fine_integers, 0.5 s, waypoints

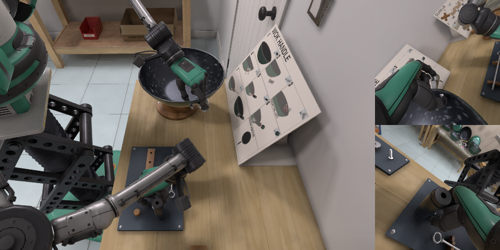R 308 -363 15, -1 -10 -100, -97 23 -1, 12, tips 15 28 125, 15 66 125, 7 44 74, -10 40 66, -21 39 60. L 499 -154 154, 14 -23 -96, -50 82 -27, 31, tips 16 -15 124, 16 -77 125, 6 -45 63, -10 -43 56, -22 -42 51. Base. Camera 341 -603 646, 17 60 -78, 96 -29 -1
30844,-36343,1467,19027,-24094,1021,1168,1511,2814,12458,1495,6555,12521,657,4408,7386,-986,4034,6579,-2145,3880,5961,49862,-15352,15435,-8205,29284,-4080,3073,1554,-1521,12421,1559,-7725,12525,609,-4463,6291,-1014,-4326,5592,-2181,-4166,5102,0,0,0

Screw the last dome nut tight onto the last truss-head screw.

31072,-36416,1472,18924,-24254,869,196,1511,3411,12458,1601,5742,12580,649,4405,7332,-997,4062,6559,-2122,3876,5967,49884,-15302,15367,-8140,29242,-4351,1646,1823,-3323,12120,1689,-6072,12272,610,-4465,6282,-1026,-4355,5569,-2144,-4164,5103,-1,3,1
